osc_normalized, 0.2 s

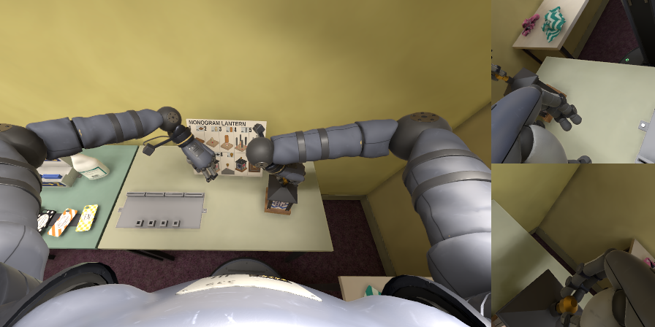R 428 -123 204, 0 0 -100, 22 -98 0, 14, tips 11 31 124, 24 58 125, 6 61 125, -10 43 56, -22 42 51. L 452 166 176, 0 -1 -100, 56 83 0, 39, tips 15 -20 124, 24 -74 126, 6 -74 125, -10 -40 66, -21 -39 59. Base. Camera 121 4 757, 55 2 -84, 4 -100 0

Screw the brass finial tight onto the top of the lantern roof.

[0.000, 0.000, 0.000, 0.000, 0.000, 0.000, 0.99, 0.009, 0.001, -0.001, -0.001, -0.011, -0.001, 0.002, -0.007, 0.000, 0.000, 0.000, 0.000, 0.000, 0.000, 0.000, 0.000, 0.000, 0.000, 0.000, 0.000, 0.000, 0.18, 0.000, 0.000, 0.000, 0.000, 0.000, 0.000, 0.000, 0.000, 0.000, 0.000, 0.000, 0.000, 0.000, 0.000, 0.000, 0.000, 0.000, 0.000]
